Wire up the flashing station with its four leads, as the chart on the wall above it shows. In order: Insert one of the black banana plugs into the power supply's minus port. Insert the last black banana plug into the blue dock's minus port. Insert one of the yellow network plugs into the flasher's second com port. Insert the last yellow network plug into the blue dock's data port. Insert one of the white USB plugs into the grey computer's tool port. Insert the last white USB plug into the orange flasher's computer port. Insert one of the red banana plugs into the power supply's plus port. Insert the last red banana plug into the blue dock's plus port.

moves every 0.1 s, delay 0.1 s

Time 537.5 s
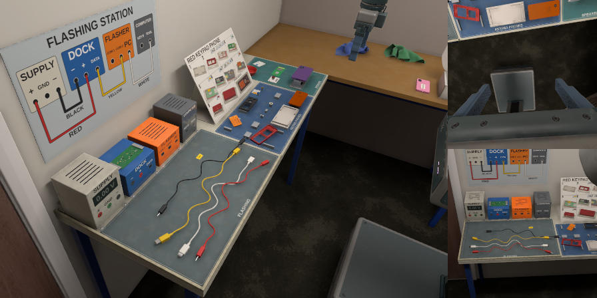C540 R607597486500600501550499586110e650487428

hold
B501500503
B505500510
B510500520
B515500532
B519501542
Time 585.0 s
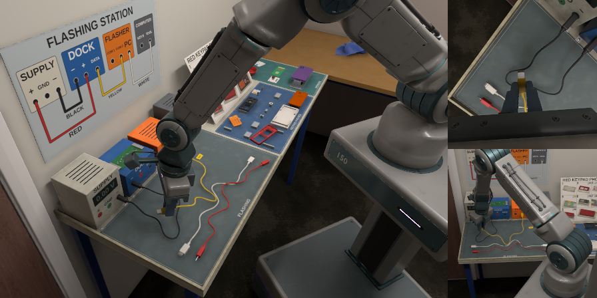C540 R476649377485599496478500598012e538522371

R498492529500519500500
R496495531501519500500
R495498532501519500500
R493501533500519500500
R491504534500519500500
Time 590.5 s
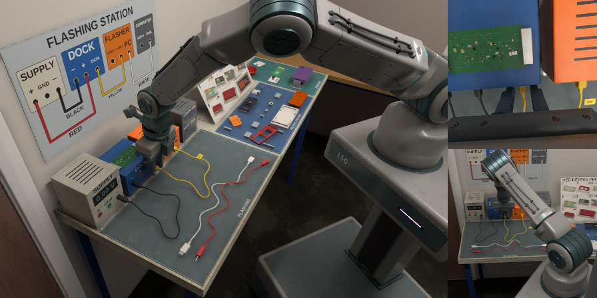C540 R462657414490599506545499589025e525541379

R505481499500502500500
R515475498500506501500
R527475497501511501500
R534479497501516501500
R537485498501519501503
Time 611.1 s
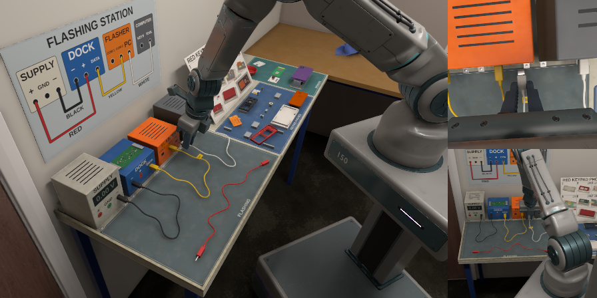C540 R481657441478597511544500590014e531526404

R500500500
hold
R499500500500500499500
R497500501
R495500501499500499500
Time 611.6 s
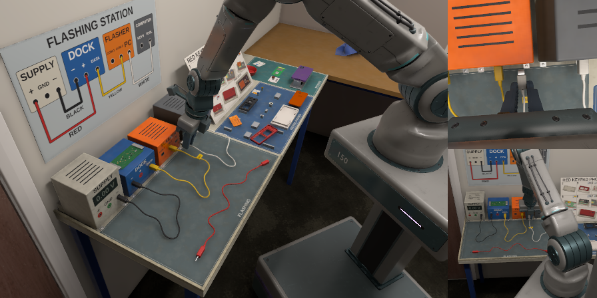C540 R480657441479597510544500590014e530527403

R494500503
R494499503
R494500503
R495500502
R494501503
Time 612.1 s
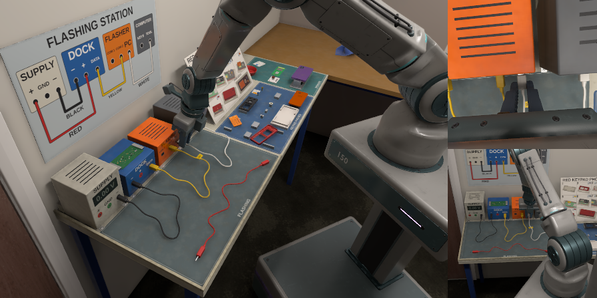C540 R478656442480598510545500589014e529529402

R492501504
R491501504
R490501505
R488501506
R488502506
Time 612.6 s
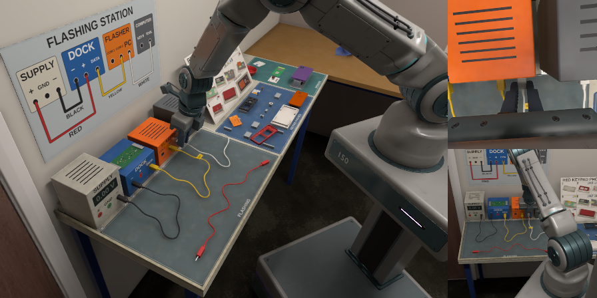C540 R477656443482598509544500590014e528531401

R487502507
R485502508
R482502509
R480502510
R498502501500500500500
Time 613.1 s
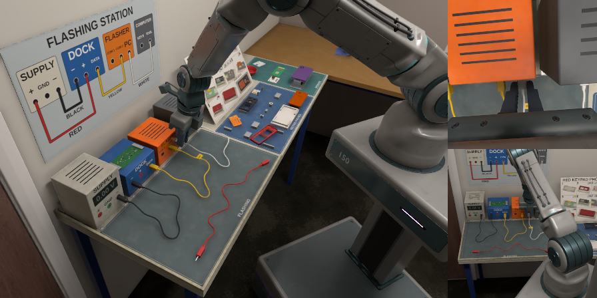C540 R477656443484598508544500590014e528532401

hold
hold
hold
hold
R497502501
R498502500
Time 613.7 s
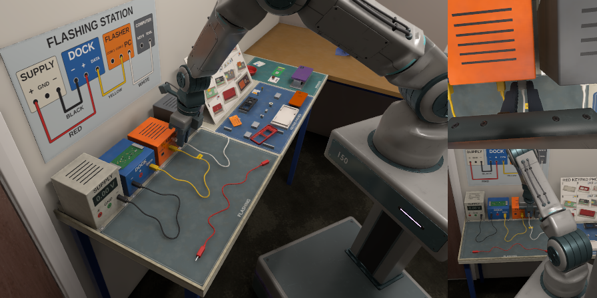C540 R477656443483598508545500590014e528531401

R500502499
R501502499
hold
hold
hold
R501502499500500500513
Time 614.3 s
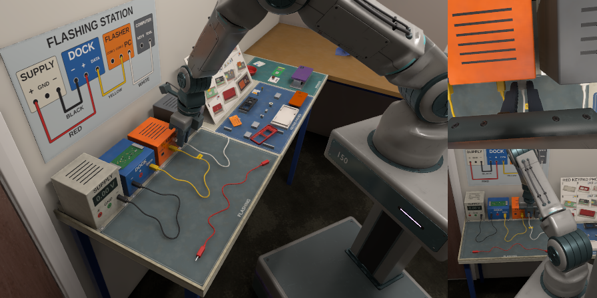C540 R477656443482598509545500590014e528530401

hold
hold
hold
R501498501
R502490499
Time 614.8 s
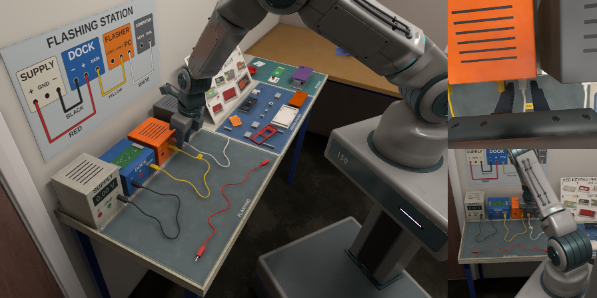C540 R477657442482598509544500590027e528530401

R505481495500498500500
R511475484500494501500
R517474473500490501500
R521478462501486502500
R522484455501483503500
